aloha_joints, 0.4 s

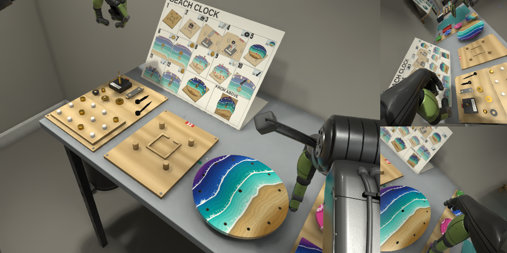R joints 97 51 -79 88 85 -71 13, 578 -241 155, -1 0 -100, 91 41 -1, 96, tips 15 -12 123, 21 106 124, 4 106 125, -13 107 122, -28 104 102. L joints 106 59 -81 59 116 -90 -48, 531 410 209, 0 -2 -100, -59 81 -2, 10, tips 17 -29 106, 18 -63 107, 6 -43 74, -10 -40 66, -21 -39 59. Torso joints 338. Base. Camera 204 -349 571, 48 56 -68, 79 -61 6
[1.845, 1.038, -1.411, 1.027, 2.017, -1.570, -0.845, 0.10, 0.017, -0.029, 0.106, 0.018, -0.063, 0.107, 0.006, -0.043, 0.074, -0.010, -0.040, 0.066, -0.021, -0.039, 0.059, 1.687, 0.890, -1.372, 1.529, 1.490, -1.237, 0.235, 1.00, 0.015, -0.012, 0.123, 0.021, 0.106, 0.124, 0.004, 0.106, 0.125, -0.013, 0.107, 0.122, -0.028, 0.104, 0.102, 0.338, 0.000, 0.000, 0.000]

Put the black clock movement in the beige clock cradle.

[1.728, 1.094, -1.401, 1.115, 2.020, -1.464, -0.869, 0.12, 0.017, -0.028, 0.106, 0.017, -0.066, 0.107, 0.006, -0.043, 0.074, -0.010, -0.040, 0.067, -0.021, -0.039, 0.060, 1.687, 0.889, -1.372, 1.528, 1.490, -1.237, 0.234, 1.00, 0.015, -0.012, 0.123, 0.021, 0.106, 0.124, 0.004, 0.106, 0.125, -0.013, 0.107, 0.122, -0.028, 0.104, 0.102, 0.338, 0.000, 0.000, 0.000]
